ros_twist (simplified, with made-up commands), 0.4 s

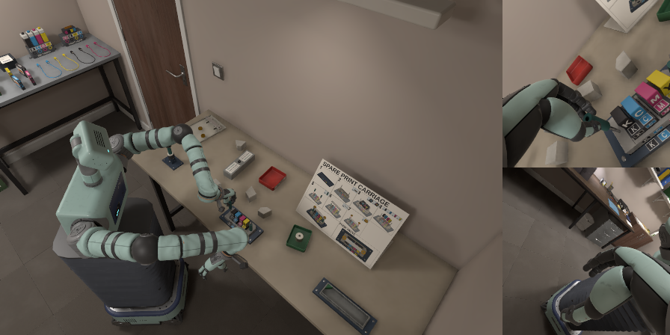R 522 -310 180, 0 1 -100, -96 -30 0, 63, tips 13 2 105, 18 77 106, 3 77 105. L 566 51 116, 0 3 -100, -70 -71 -2, 8, tips 14 -29 104, 18 -50 105, 4 -50 105. Base. Camera 659 -811 1314, 1 67 -74, 100 -2 -1

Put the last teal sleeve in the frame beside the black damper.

right_twist: {linear: {x: 0.000, y: 0.000, z: 0.000}, angular: {x: 0.00, y: 0.00, z: 0.00}}
right_gripper: {position: 0.063}
right_thumb: {thumb_x: 0.000, thumb_y: 0.000, thumb_z: 0.000}
right_index: {index_x: 0.000, index_y: 0.000, index_z: 0.000}
right_middle: {middle_x: 0.000, middle_y: 0.000, middle_z: 0.000}
left_twist: {linear: {x: 0.000, y: -0.002, z: -0.090}, angular: {x: 0.00, y: 0.00, z: 0.00}}
left_gripper: {position: 0.000}
left_thumb: {thumb_x: 0.000, thumb_y: 0.000, thumb_z: 0.000}
left_index: {index_x: 0.000, index_y: 0.000, index_z: 0.000}
left_middle: {middle_x: 0.000, middle_y: 0.000, middle_z: 0.000}
cmd_vel: {linear: {x: 0.000, y: 0.000}, angular: {z: 0.000}}
